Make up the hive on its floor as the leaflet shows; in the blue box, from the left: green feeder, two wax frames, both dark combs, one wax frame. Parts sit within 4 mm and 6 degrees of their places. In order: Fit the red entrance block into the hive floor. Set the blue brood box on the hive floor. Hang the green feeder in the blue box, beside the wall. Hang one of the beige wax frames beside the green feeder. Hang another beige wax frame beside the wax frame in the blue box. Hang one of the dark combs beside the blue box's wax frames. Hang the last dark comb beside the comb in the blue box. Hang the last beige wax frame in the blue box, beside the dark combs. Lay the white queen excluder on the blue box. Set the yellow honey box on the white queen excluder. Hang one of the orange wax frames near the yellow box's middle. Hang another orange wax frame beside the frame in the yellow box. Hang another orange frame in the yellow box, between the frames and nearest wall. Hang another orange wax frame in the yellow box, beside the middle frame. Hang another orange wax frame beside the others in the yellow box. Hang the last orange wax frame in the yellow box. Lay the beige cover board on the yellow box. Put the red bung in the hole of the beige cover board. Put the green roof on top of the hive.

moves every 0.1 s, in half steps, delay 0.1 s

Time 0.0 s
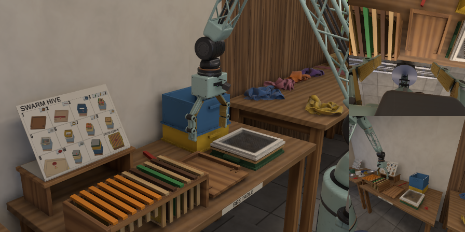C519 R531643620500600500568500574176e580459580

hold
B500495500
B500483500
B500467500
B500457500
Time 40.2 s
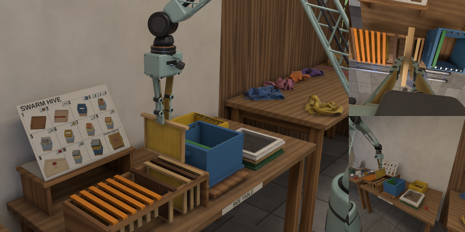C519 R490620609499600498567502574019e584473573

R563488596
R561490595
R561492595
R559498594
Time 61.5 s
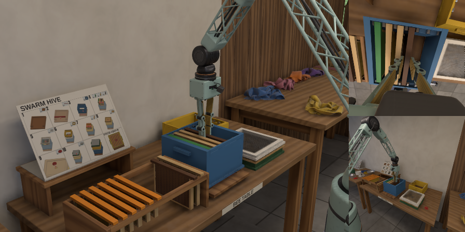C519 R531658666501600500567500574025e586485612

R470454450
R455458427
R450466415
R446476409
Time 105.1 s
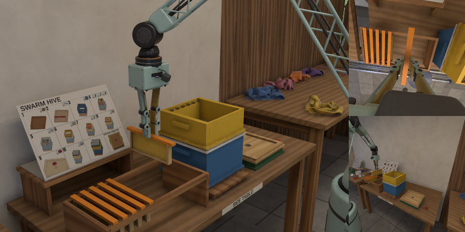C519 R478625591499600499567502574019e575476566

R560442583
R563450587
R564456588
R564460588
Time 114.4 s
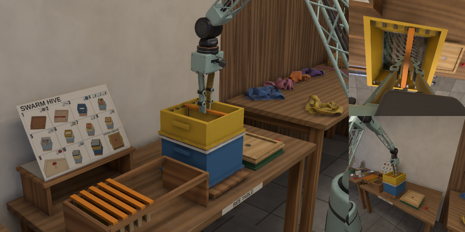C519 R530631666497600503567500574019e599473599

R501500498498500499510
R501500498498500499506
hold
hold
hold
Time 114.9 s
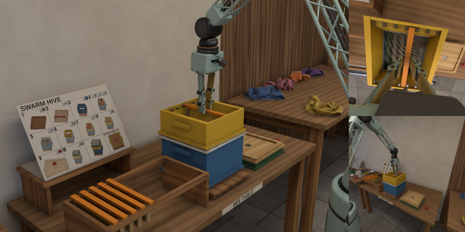C519 R531631666497600502567500574029e599473599

hold
R500492500
R500474500497500496500
R490460485496500495500
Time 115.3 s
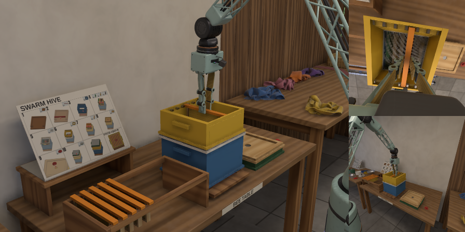C519 R531630666498600502567500574025e599473599

R469458459
R452466432
R440472417499500497500
R436482412
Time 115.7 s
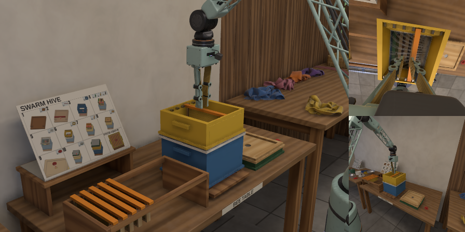C519 R525622659499600501567500574025e599472594

R433490408
R434498407
R433510408
R435518409
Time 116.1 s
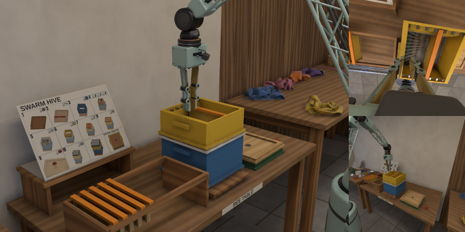C519 R512620640501600501567498574025e594471585

R436526410496500503500
R436532410
R436536412
R436536412
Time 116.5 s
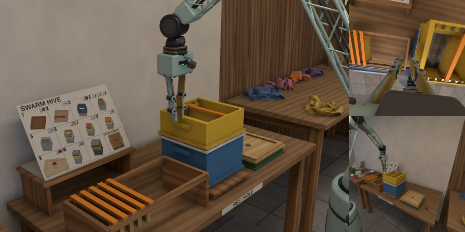C519 R499624622502600501567498574025e585473578

R437540413
R437542413
R438546416
R440550417
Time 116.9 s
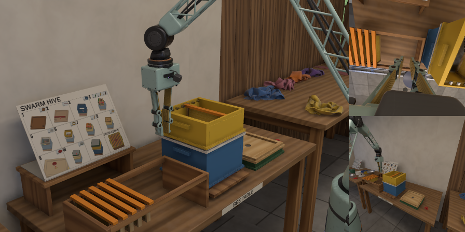C519 R487631606502600501567498574025e574478572

R441554419
R441558419
R442560422
R443564423
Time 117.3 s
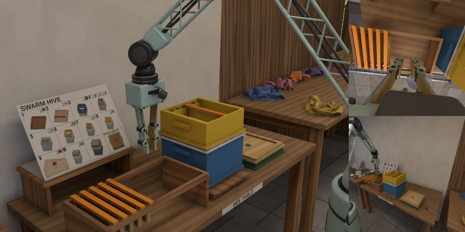C519 R475641589502600501567498574025e562485565

R446566426
R451564434
R459558445
R469544459
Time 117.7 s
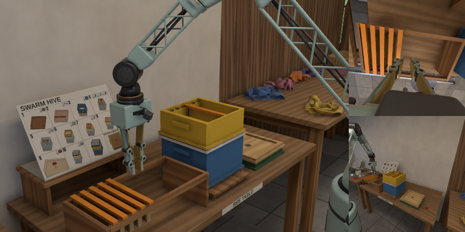C519 R462656572502600501567498574025e549494559

R480530474
R490518485
hold
hold
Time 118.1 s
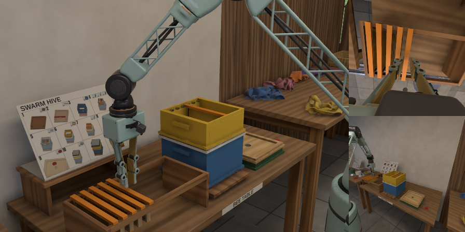C519 R458663565501600500567499574025e544499555

hold
hold
hold
R500510500
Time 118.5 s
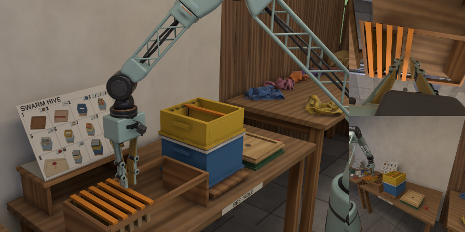C519 R458663565500600500567500574025e544498556

R500522500
R498532499
R498532499
R500526500
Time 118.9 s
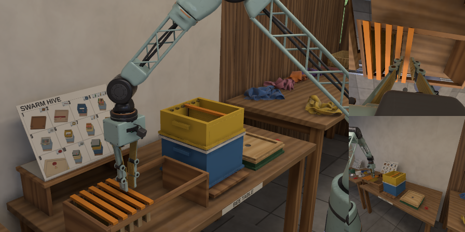C519 R458667565501600500567500574025e542500556

R500516500
R500508500
hold
hold
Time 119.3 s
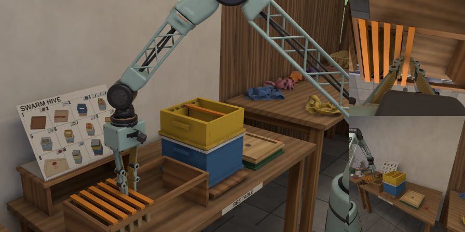C519 R458670565500600500567500574025e540502556

R500502500500500500475
hold
hold
hold
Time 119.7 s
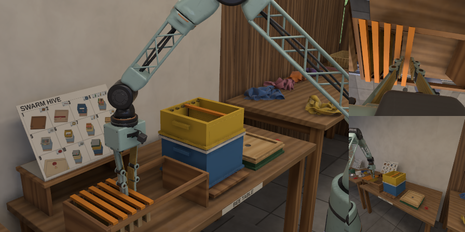C519 R458670565500600500567500574020e540502556

hold
hold
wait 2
R500484500
R500462500
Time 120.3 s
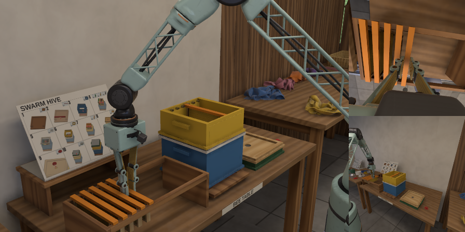C519 R458670565500600500567500574019e540502556

R500430500
R501408503
R510398512
R518398525
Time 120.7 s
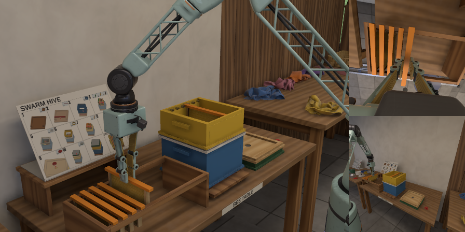C519 R458655565499600500567501574019e547496556

R532410546
R544420562
R552428573
R556430574
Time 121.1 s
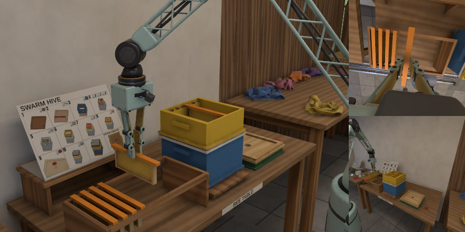C519 R465637575499600499567501574019e559486559

R556434579
R557440580
R561444582
R560446583
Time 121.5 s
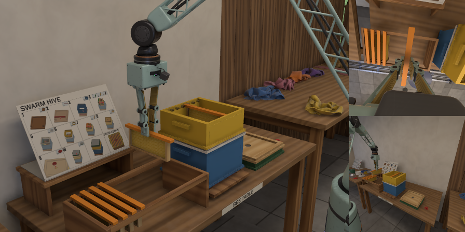C519 R477624591499600499567502574019e573477565

R561450586
R563454587
R564460588
R565462591
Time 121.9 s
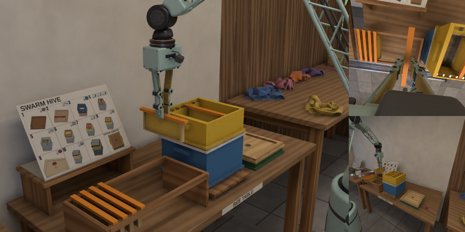C519 R489613608499600499567502574019e585472571

R565468591
R567470592
R568476594
R568480594
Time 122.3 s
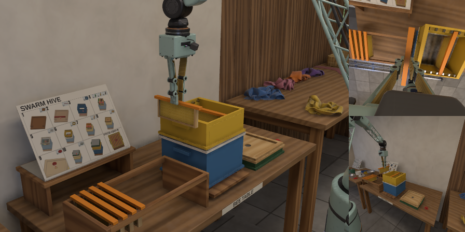C519 R503606627499600499567502574019e595468576

R569484593
R568486594
R570490595
R570494595
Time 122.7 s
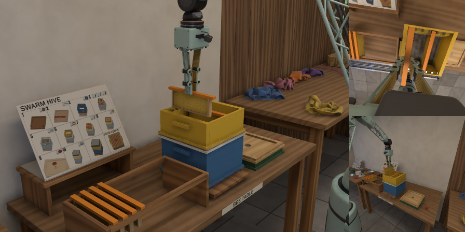C519 R516603646499600498567502574019e602467583

R568498594
R565502591
R559510581
R549514566
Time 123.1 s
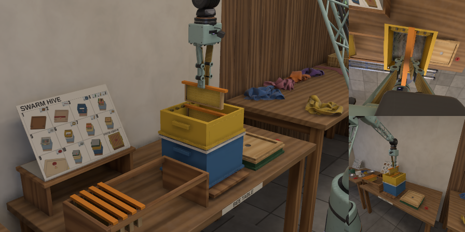C519 R530602664499600498567502574019e607467590

R532514546
R521508529
R510504515
hold
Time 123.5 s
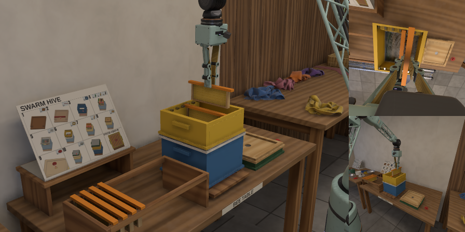C519 R536604673500600499567501574019e609469595

hold
hold
R500516500
R500532500
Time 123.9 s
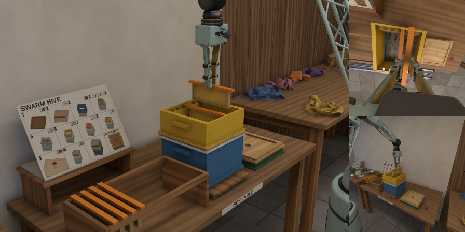C519 R537605673500600500567500574019e609469595

R500558500
R500570500
R500578500
R500570500
